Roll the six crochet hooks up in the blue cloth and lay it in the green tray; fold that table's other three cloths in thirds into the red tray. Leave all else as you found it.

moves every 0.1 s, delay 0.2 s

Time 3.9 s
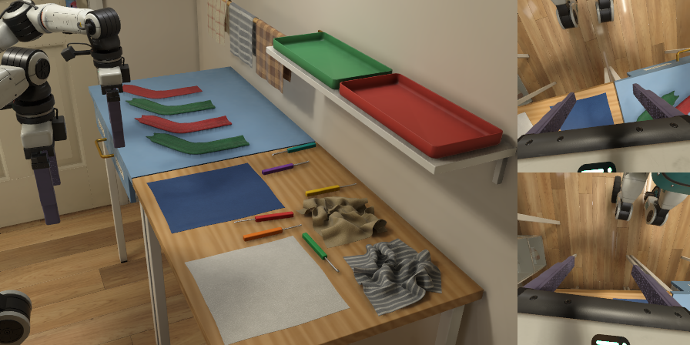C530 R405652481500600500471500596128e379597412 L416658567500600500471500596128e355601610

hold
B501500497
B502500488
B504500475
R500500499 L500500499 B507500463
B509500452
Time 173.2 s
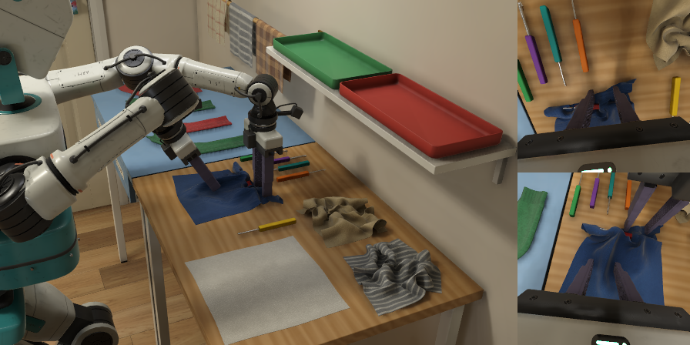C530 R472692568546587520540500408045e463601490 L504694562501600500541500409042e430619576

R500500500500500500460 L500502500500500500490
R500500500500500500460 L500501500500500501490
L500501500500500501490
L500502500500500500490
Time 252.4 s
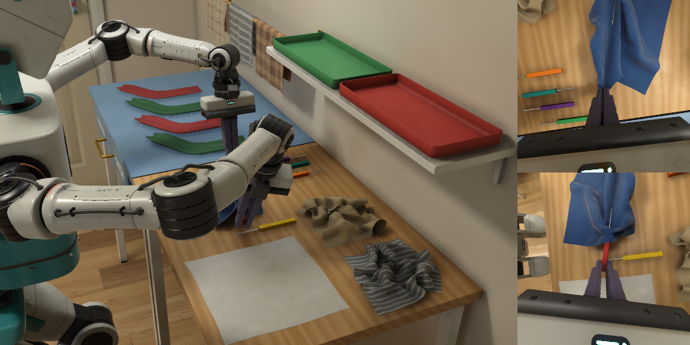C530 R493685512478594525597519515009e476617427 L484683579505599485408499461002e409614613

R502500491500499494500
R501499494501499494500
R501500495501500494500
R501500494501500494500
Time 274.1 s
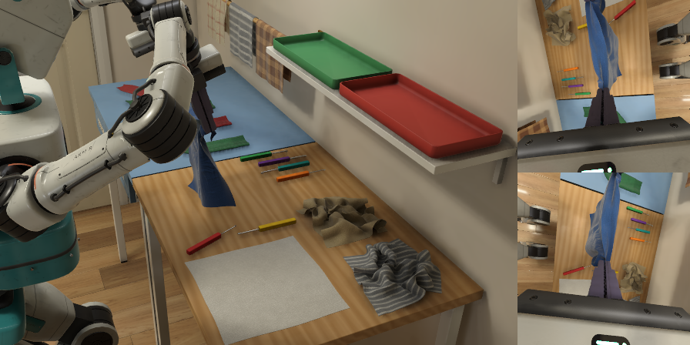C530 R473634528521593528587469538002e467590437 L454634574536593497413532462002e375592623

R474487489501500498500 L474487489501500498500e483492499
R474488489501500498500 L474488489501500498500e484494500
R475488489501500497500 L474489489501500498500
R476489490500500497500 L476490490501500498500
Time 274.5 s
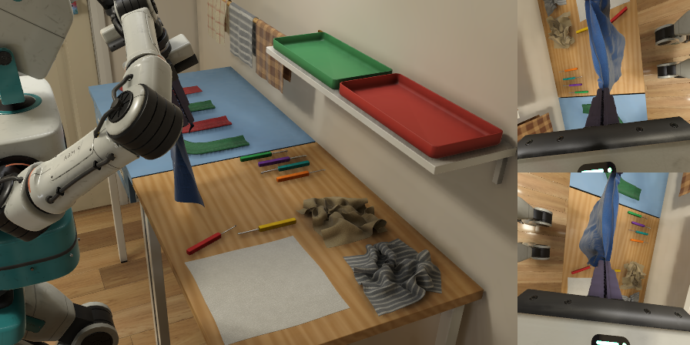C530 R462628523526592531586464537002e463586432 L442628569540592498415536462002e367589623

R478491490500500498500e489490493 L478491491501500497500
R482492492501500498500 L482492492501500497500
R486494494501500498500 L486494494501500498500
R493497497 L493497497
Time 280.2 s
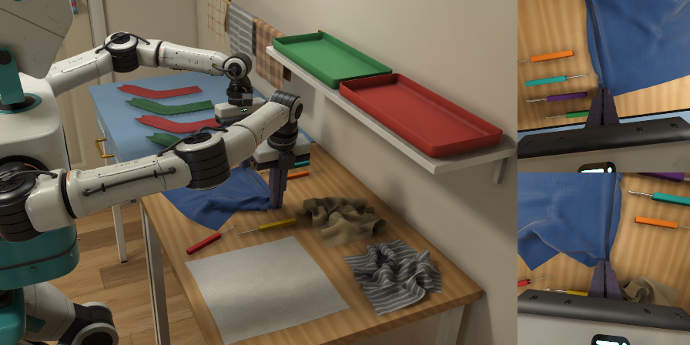C530 R512692544495599513592499540002e479622470 L492693591506599487408501460017e414621611

L500499500500500500503
L499493499499500500500
L498487497498500500503
L497484496497500500500
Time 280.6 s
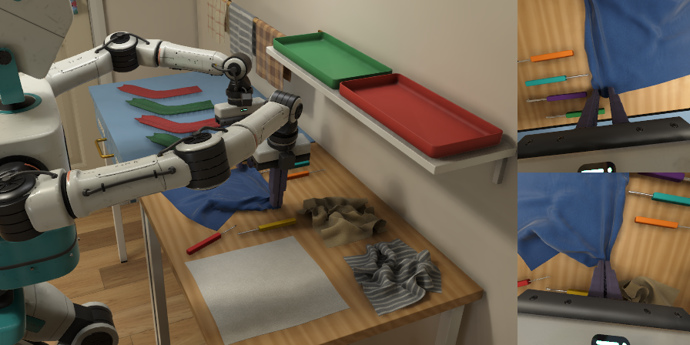C530 R512692544495599513592499540002e479622470 L492692591506599487408501460021e413620611

L496483494497499500500
R501500501503500502500 L491487488497499499500
R501500501506500503500 L485493481497500499500e486491511
R502500500507500503500 L481496476497500499500
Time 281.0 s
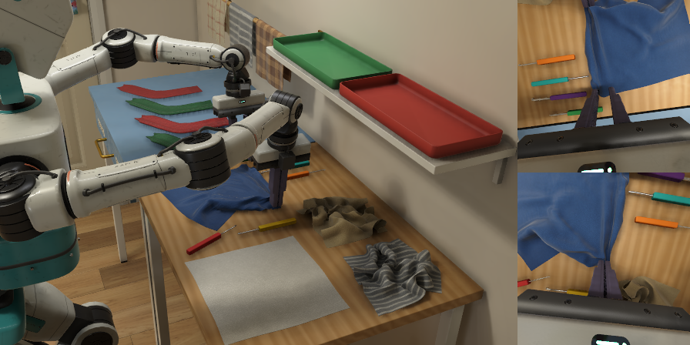C530 R512692544495599513592500540002e479623469 L490685588507598483409500459024e411617613

R502499500506500503500 L477496473496500499500
R502499501506500503500 L475496471496500499500
R502500501507500503500 L475496469496500499500
R502500500507500503500 L476497468496501499500
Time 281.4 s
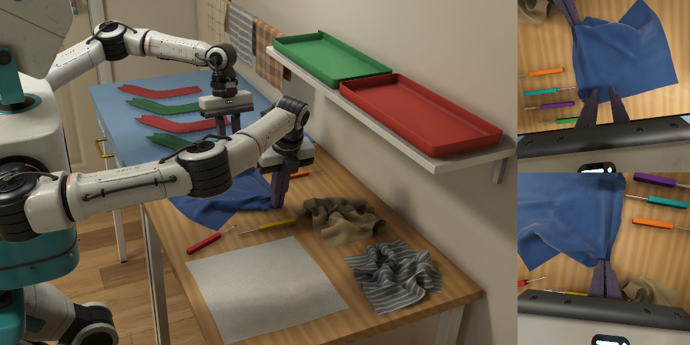C530 R513692545490597523592500540002e480625465 L481683577509597479409500459024e404614618

R502499500507500503500 L478497469496501499500
R501499501507500503500 L482498470496500499500
R502500500506500502500 L487498471497500499500e499494499
R501500500504500501500 L495500471497500500500e506494493
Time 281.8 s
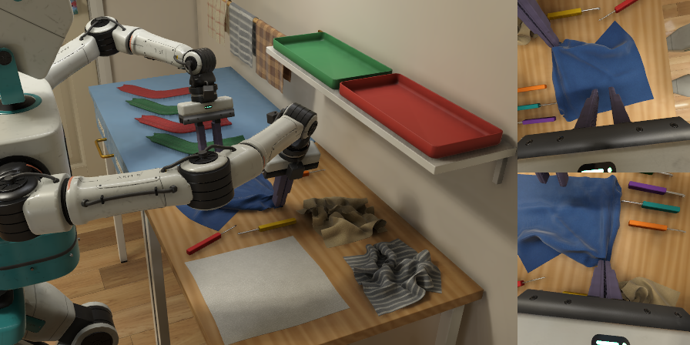C530 R513692545485593533591500540002e481628460 L471682563512596474409500460024e400613621

R500500500 L502502471498500500500
L506504470
L507503468499500500500
L508504468499500499500
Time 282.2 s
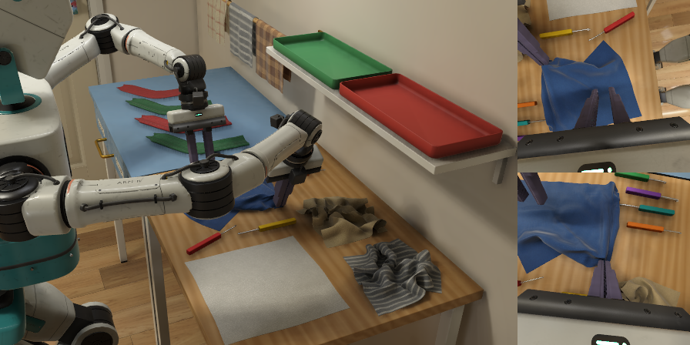C530 R514692545484591538592500540002e482629458 L470682550512595471409500459024e405611616

L509504468499500499500
L508504470
L507504473499500499500
L507503477498500499500
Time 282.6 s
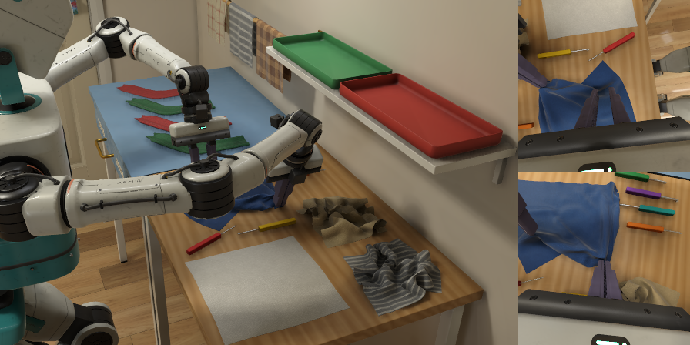C530 R514692545484591537592500540002e481629458 L474684536513595470409499459024e413612608

L505503482
L503502491
L501500497
hold
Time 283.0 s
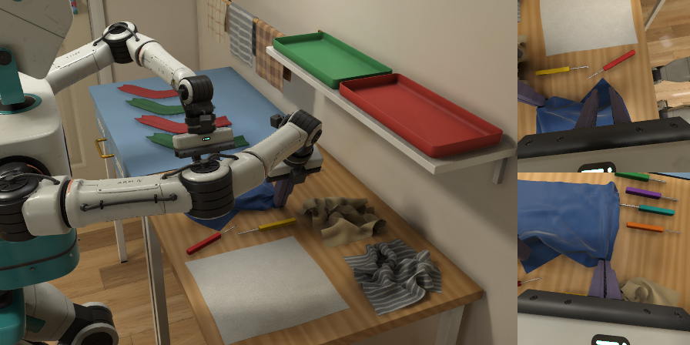C530 R514692545484591537592500540002e481629458 L476685527513594468409499459024e417613603

hold
L501503500501500500503
L502506499
L502509497502500501500
L502510496503500501500
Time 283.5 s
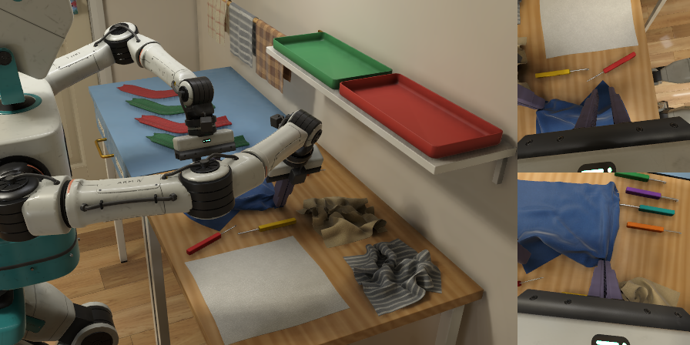C530 R514692545484591537592500540002e481629458 L477686526513594469409500459024e418613602

L503510496
L503510497502500501500
L503509497502500501500
L502507497502501500500
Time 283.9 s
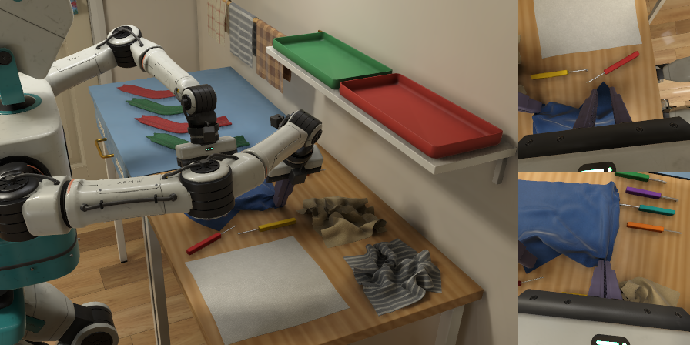C530 R514692545484591537592500540002e481629458 L478690525512595472409500459027e421614598

hold
L500501500501500500500
hold
hold
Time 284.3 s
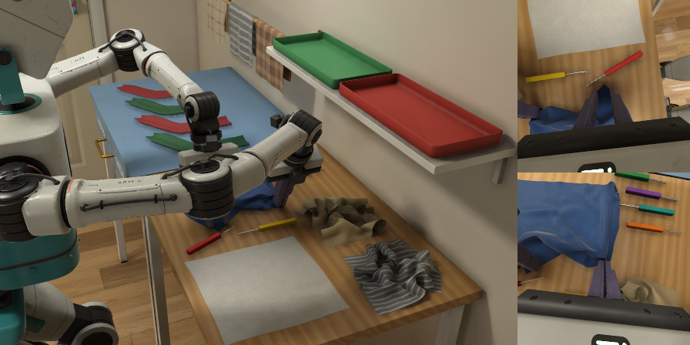C530 R514692545484591537592500540002e481629458 L479693524511596474408500460027e422615596

hold
L500501500
L501502499
L500502499
L500502499
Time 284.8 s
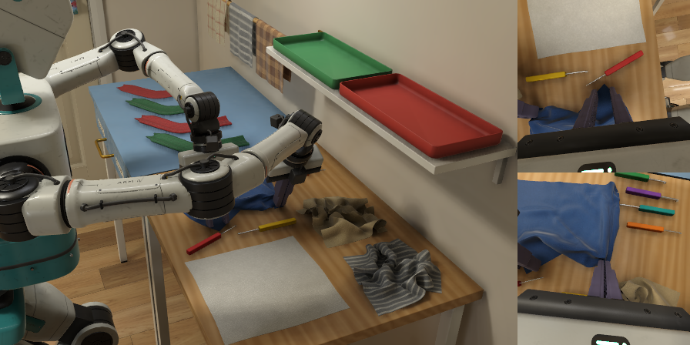C530 R514692545484591537592500540002e481629458 L479693524511596475408500460027e422615596

hold
L500503500500500500497
hold
L500504500
hold
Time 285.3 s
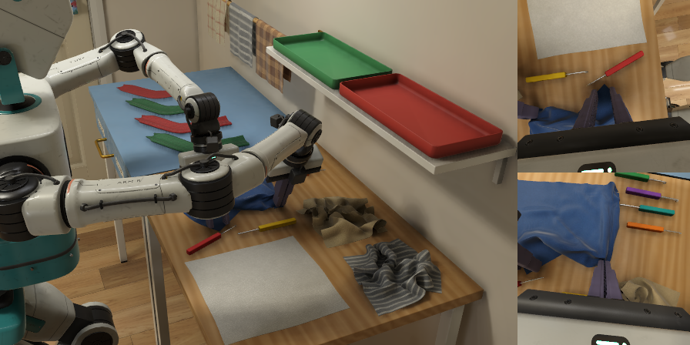C530 R514691545484591537592500540002e481629458 L479693524511596475408500460024e422615596

L500504500500500500496
hold
hold
hold
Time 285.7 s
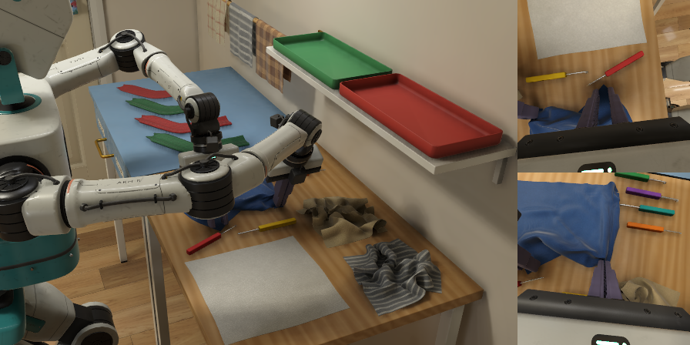C530 R514692545484591537592500540002e481629458 L479693524512596475408501460020e422615596

L500503500500500501497
L500504500500500501497
L500504500500500500497
hold
L499504500500500500497
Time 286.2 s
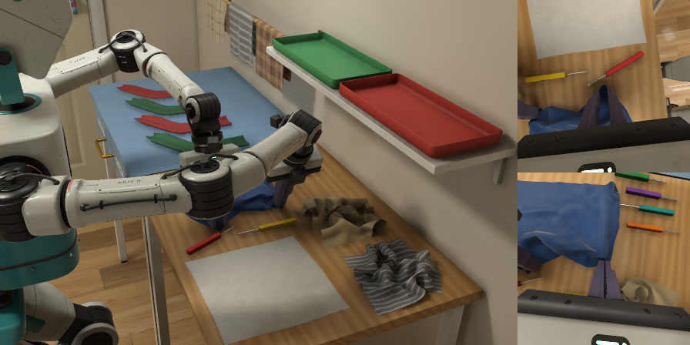C530 R514691545484591537592500540002e481629458 L479693524511596474408500460014e422615596

hold
L499504500500500500497
hold
hold
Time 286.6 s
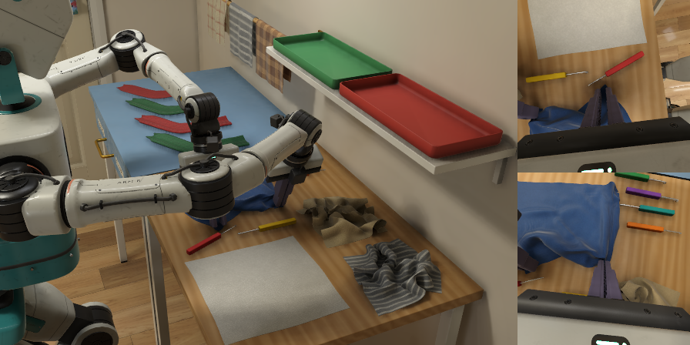C530 R514691545484591537592500540002e481629458 L479693523512596474408501460007e422615596

hold
L500503500500500501495
hold
L499504500
hold
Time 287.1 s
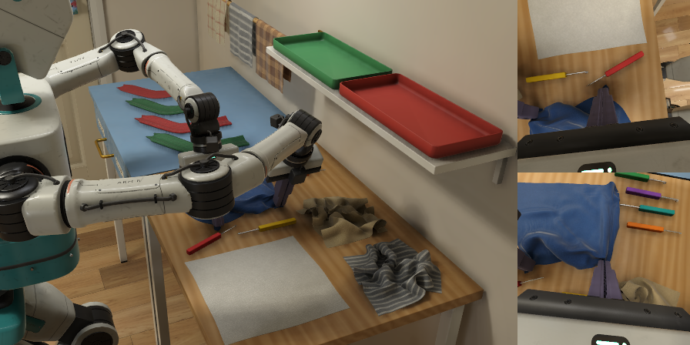C530 R514692545484591537592500540002e481629458 L479693523511596474408500460000e422615596

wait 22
L500505500
hold
L499504500
hold
hold
hold
hold
hold
hold
hold
hold
hold
hold
hold
L500505500
hold
L499504500
hold
hold
hold
hold
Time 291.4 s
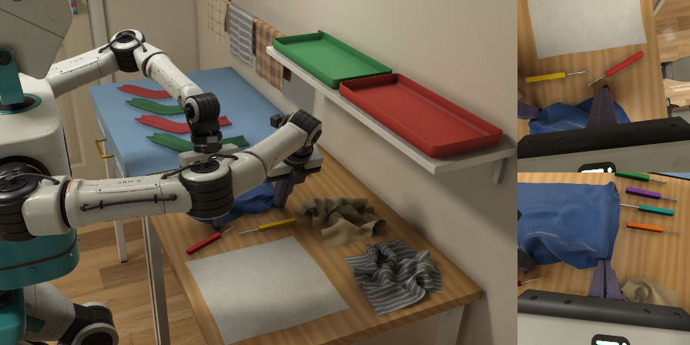C530 R514691545484591537592500540002e481629458 L479693523512596474408500460000e422615596

hold
L500505500
hold
L499504500
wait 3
L499504500501501500500
L497502500501502500500
L495500499500503500500
L495499499500503500500
L495498499501503500500
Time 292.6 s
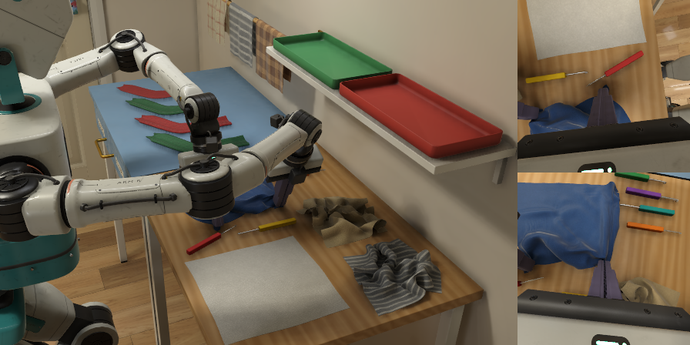C530 R514692545484591537592500540002e481629458 L478693523511596475408501462000e422615596

L495496500501503499500
L495496500
L496497500500502499500
L496498499500503500500
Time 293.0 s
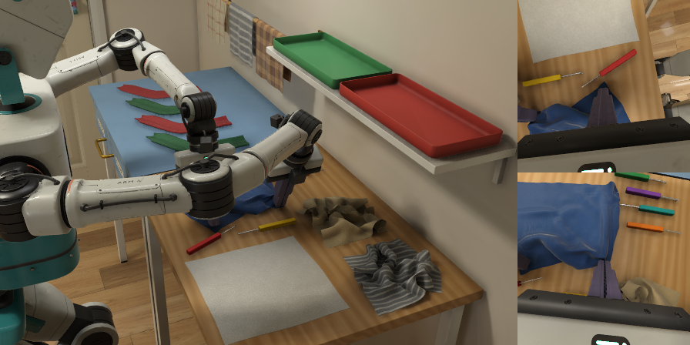C530 R514692545484591537592500540002e481629458 L476692523511596475406502466000e421614597

L495499499501504500500
L494500499501504500500
L494500499501503499500
L495499500501503499500
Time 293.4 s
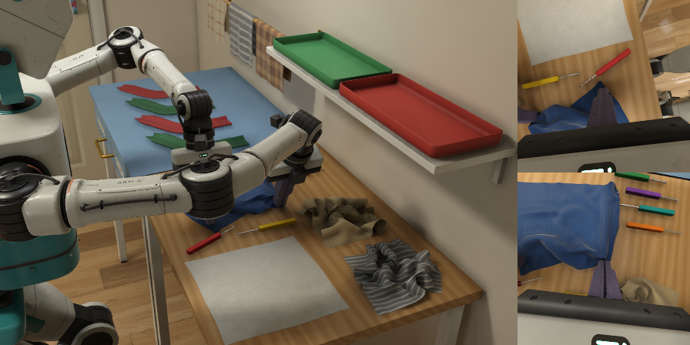C530 R514692545484591537592500540002e481629458 L474691523510596476405503470000e421613597

L495500500501504500500
L495500499501504500500
L494500499501504499500
L494500499501504499500
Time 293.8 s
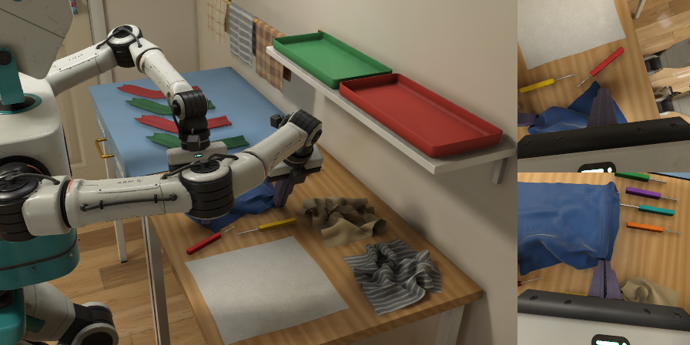C530 R514692545484591537592500540002e481629458 L472691523510597476403504476000e421613598

L494500500501504499500
L495500500501504499500
L495499499501505500500
L496499500501504500500
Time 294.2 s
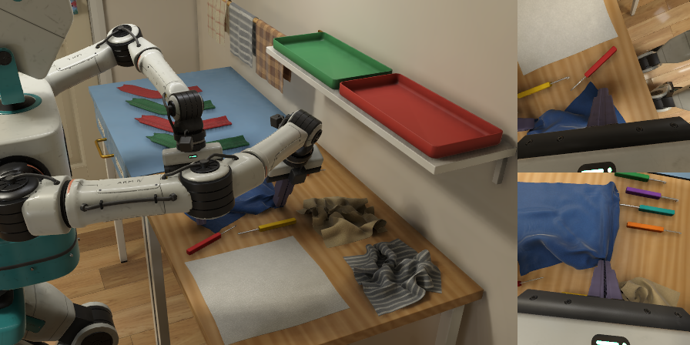C530 R514692545484591537592500540002e481629458 L469691522510597477402506482000e420612598

L498500500
hold
hold
L501499500502506500509
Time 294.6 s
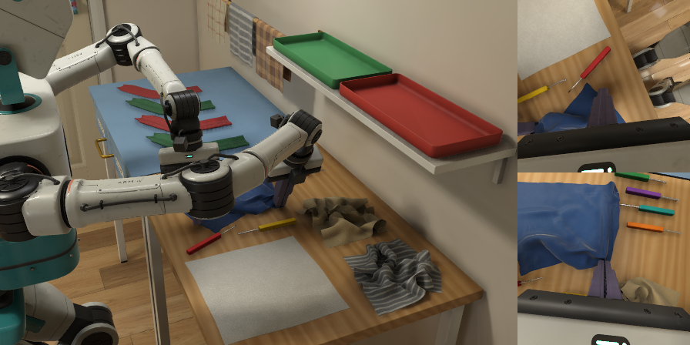C530 R514692545484591537592500540002e481629458 L468691522510597478401507486000e420612598

L503498500505512500514
L504497499505514499500
L504496499505514499509
L504495500505514499500
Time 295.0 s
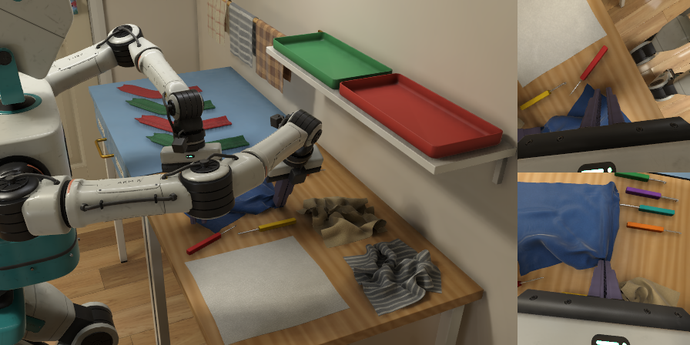C530 R514692545484591537592500540002e481629458 L469690522507598482400507501014e422612595

L505495500505515499507
L505496500505515499500
L505498500505514500500
L506500500505514500500
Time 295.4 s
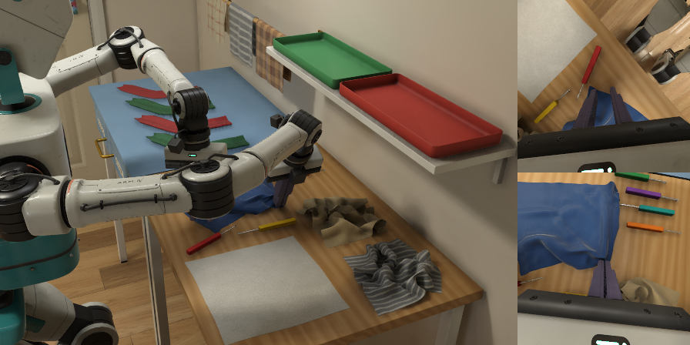C530 R514692545484591537592500540002e481629458 L471688522505599488403507524029e424612590

L507502501505515500500
L507504501505516501500
L507505500504516501500
L507505500504515501500
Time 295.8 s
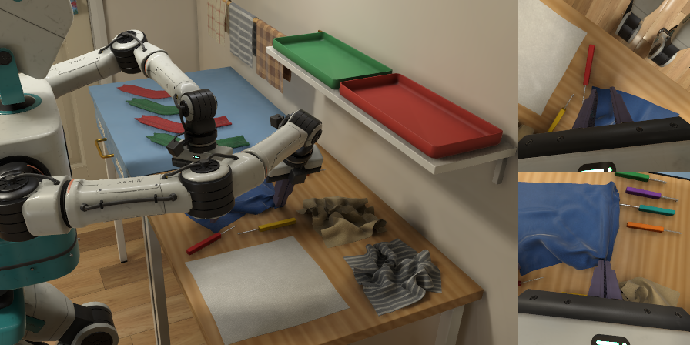C530 R514692545484591537592500540002e481629458 L474689522502600495411504546029e427613585

L506505500504514501500
L503507500503509500500
L501508500
L501507500
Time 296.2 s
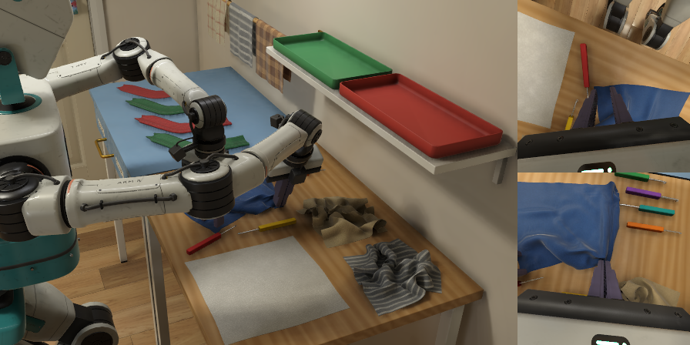C530 R514692545484591537592500540002e481629458 L476691522500600500422500563029e429615580

L501506500
hold
L500501500
hold
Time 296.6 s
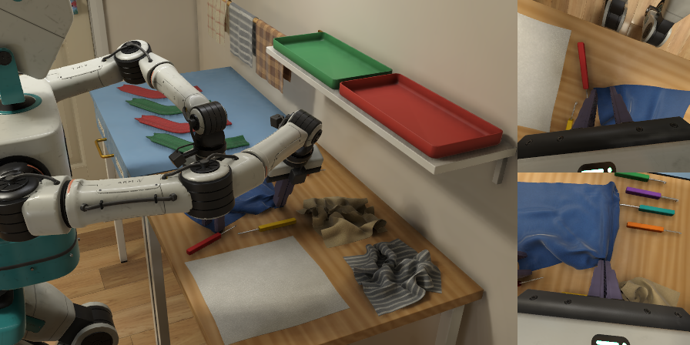C530 R514692545484591537592500540002e481629458 L476694522500600500422500563029e429617580

hold
L500501500
hold
L500502500
L500502500
L500503500
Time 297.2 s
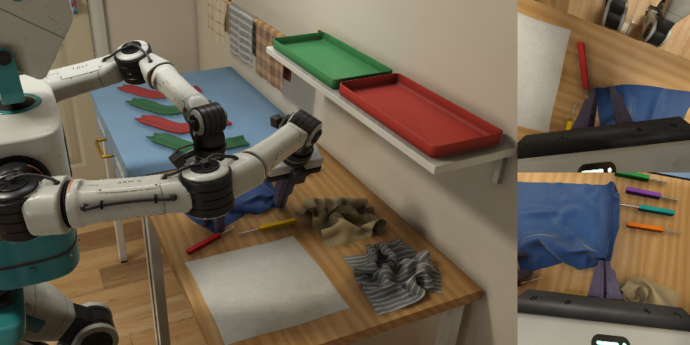C530 R514691545484591537592500540002e481629458 L476694522500600500422500563029e429617580

hold
L500503500500500500496
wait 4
L500502500
L500503500500500500497
hold
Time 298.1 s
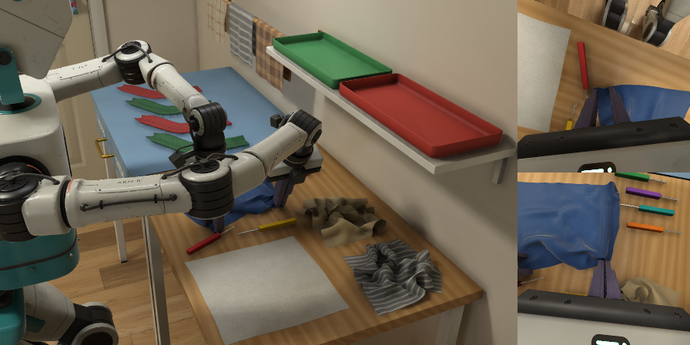C530 R514692545484591537592500540002e481629458 L476694522500600500422500563025e429617580

hold
hold
L500502500500500500497
hold
L500503500
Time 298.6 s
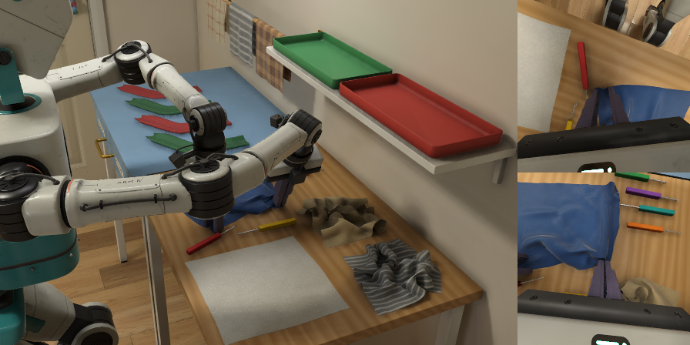C530 R514691545484591537592500540002e481629458 L476694522500600500422500563019e429617580

hold
hold
hold
hold
hold
hold
hold
hold
hold
hold
hold
hold
hold
hold
hold
hold
hold
hold
L500502500
hold
L500503500
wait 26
L500503500500500500497
hold
hold
L500503500500500500497
hold
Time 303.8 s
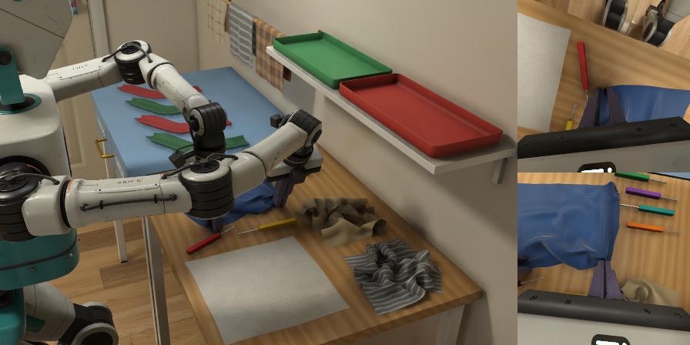C530 R514691545484591537592500540002e481629458 L476694522500600500422500563016e429617580

hold
L500502500500500500497
L500503500
L500503500500500500497
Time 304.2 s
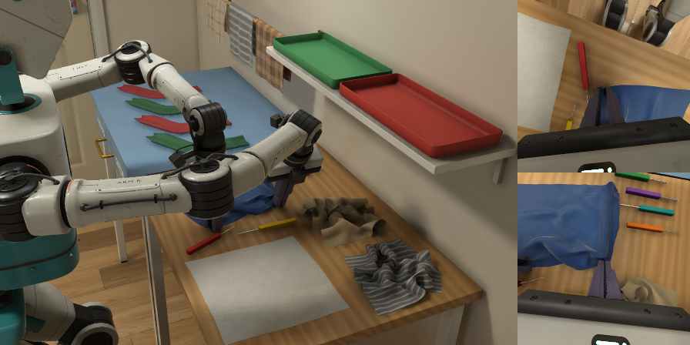C530 R514691545484591537592500540002e481629458 L476694522500600500422500563010e429617580

hold
L500503500500500500495
hold
hold
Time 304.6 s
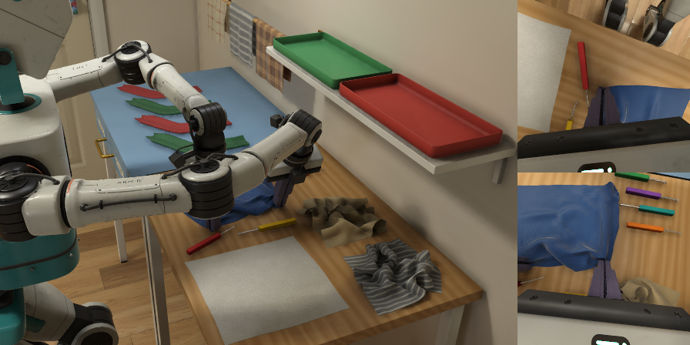C530 R514691545484591537592500540002e481629458 L476694522500600500422500563002e429617580

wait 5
L499500500500501500500
L498498500500502500500
L497497500500503500500
L496497499500503501500
L496497499500503501500
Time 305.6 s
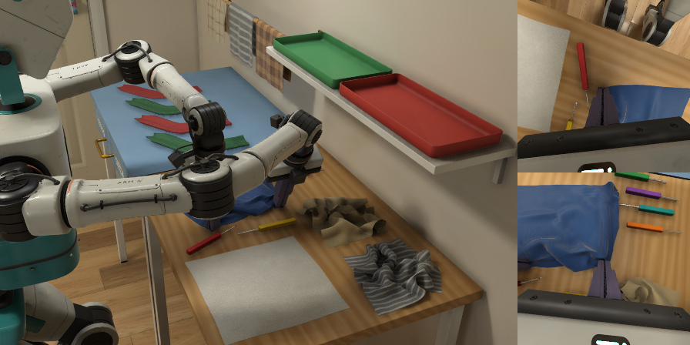C530 R514692545484591537592500540002e481629458 L476694522500600500424500564002e429616580

L496496500
L496496500500502500500
L496497500500503500500
L495497500500503500500
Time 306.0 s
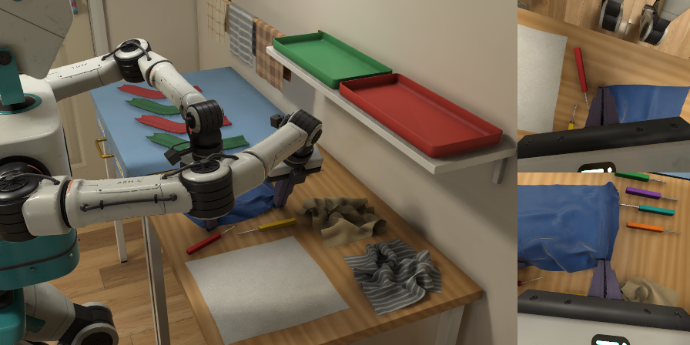C530 R514692545484591537592500540002e481629458 L474692522500600500426500567002e428615581

L495497500500502500500
L495498499500502501500
L495499499500503501500
L494500500500503500500
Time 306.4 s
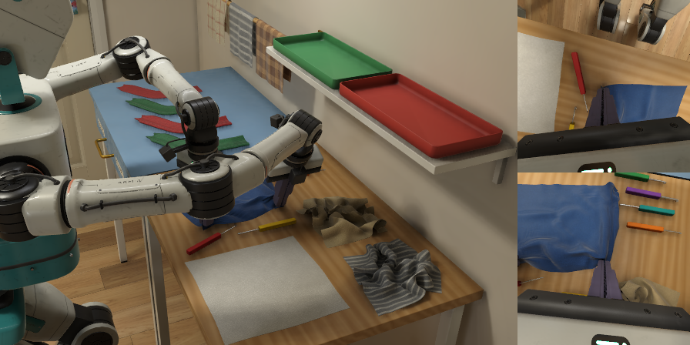C530 R514691545484591537592500540002e481629458 L472691522500600500429500570002e428615582

L494500500500503500500
L495500500500503500500
L495500500500503500500
L494500500500503500500
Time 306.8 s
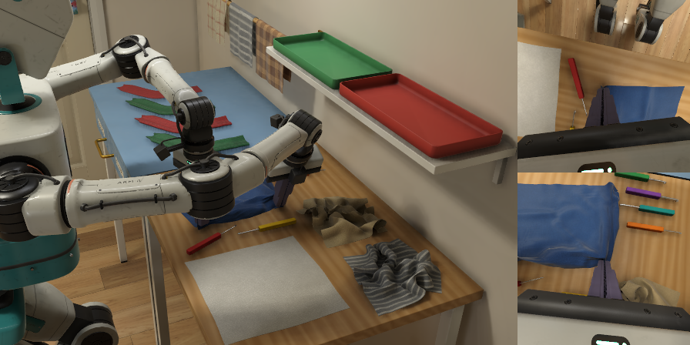C530 R514692545484591537592500540002e481629458 L469691522499600500432500573002e427614583

L494500500
L494501499500502501500
L494501499500503501500
L493500499500503501500
